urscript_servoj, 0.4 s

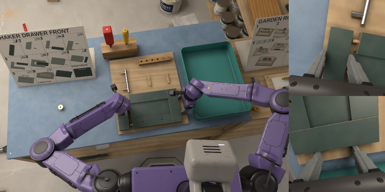R joints 102 32 58 105 81 64 -47, 455 -79 888, -2 15 -99, 99 11 0, 70. L joints 60 65 102 124 32 95 38, 443 231 897, 21 2 -98, 11 -99 0, 49. Torso joints 796. Base. Camera 86 125 2066, 33 -1 -94, -4 -100 0
servoj([1.7733, 0.5598, 1.0066, 1.8359, 1.4073, 1.1187, -0.8191]) # right
rq_move(64) # right
servoj([1.0493, 1.1291, 1.7843, 2.1607, 0.5530, 1.6585, 0.6564]) # left
rq_move(121) # left
set_torso([0.796])
set_base([0.000, 0.000, 0.0000])

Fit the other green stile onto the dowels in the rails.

servoj([1.7728, 0.5588, 1.0071, 1.8364, 1.4059, 1.1180, -0.8116]) # right
servoj([1.0383, 1.0838, 1.7970, 2.1429, 0.5271, 1.6952, 0.6528]) # left
rq_move(148) # left
set_base([0.000, 0.000, -0.0004])
